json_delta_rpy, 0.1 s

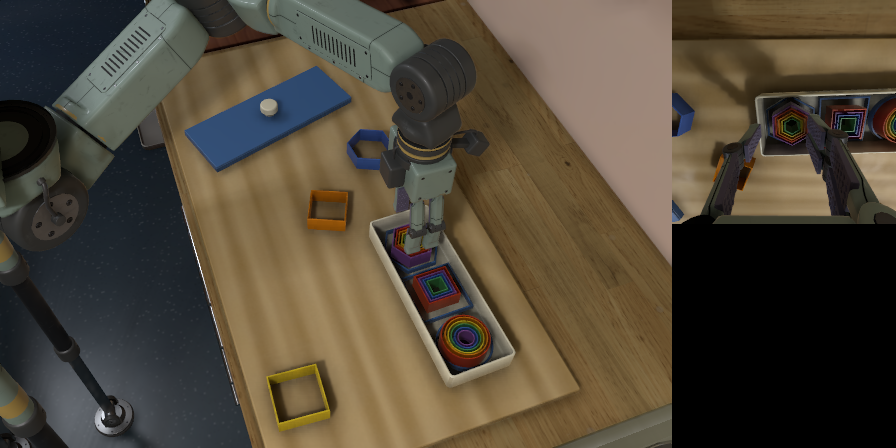R 693 -172 980, 0 0 -100, -1 -100 0, 58. Base. Camera 402 -672 1727, 21 56 -80, 94 -34 1

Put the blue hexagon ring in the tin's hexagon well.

{"arm": {"position": {"x": 1.4, "y": 20.8, "z": 1.8}, "rotation": {"roll": 0.0, "pitch": 0.0, "yaw": -2.7}, "grip": 0.65}}
